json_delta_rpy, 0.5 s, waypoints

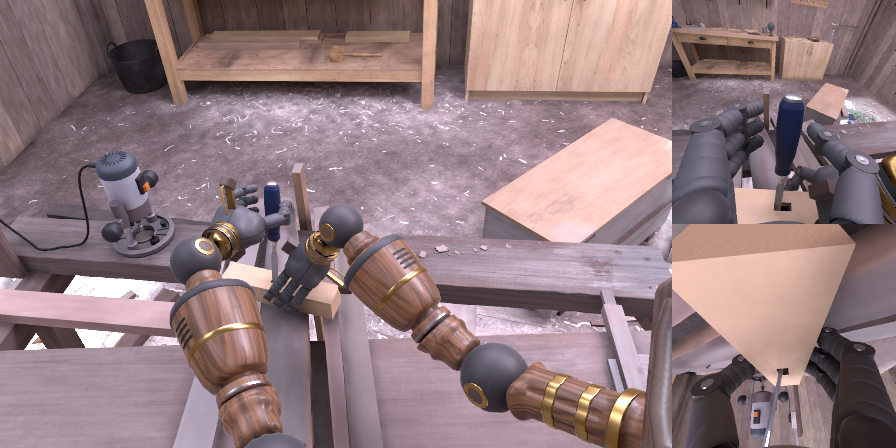R 825 -82 883, 45 33 -83, -56 83 2, 44, tips 0 -34 144, 23 28 146, 0 28 147, -23 28 147. L 872 -98 1065, 54 -80 -27, -83 -56 3, 50, tips 0 36 145, 23 -31 147, 0 -31 147, -23 -32 147. Camera 99 237 1711, 65 -40 -65, -58 -81 -8

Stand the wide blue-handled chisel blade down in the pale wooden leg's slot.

{"right": {"position": {"x": 1.3, "y": 0.8, "z": -1.7}, "grip": 0.23, "thumb": {"thumb_x": 0.0, "thumb_y": 24.5, "thumb_z": -6.5}, "index": {"index_x": 0.0, "index_y": -13.4, "index_z": -3.0}, "middle": {"middle_x": 0.0, "middle_y": -13.4, "middle_z": -3.0}, "ring": {"ring_x": 0.0, "ring_y": -13.4, "ring_z": -3.1}}, "left": {"position": {"x": -5.0, "y": 9.7, "z": -0.8}, "rotation": {"roll": 0.0, "pitch": 0.0, "yaw": -0.1}, "grip": 0.44, "thumb": {"thumb_x": 0.0, "thumb_y": 1.5, "thumb_z": 0.0}, "index": {"index_x": 0.0, "index_y": -5.1, "index_z": 0.0}, "middle": {"middle_x": 0.0, "middle_y": -4.9, "middle_z": 0.0}, "ring": {"ring_x": 0.0, "ring_y": -4.0, "ring_z": -1.0}}}
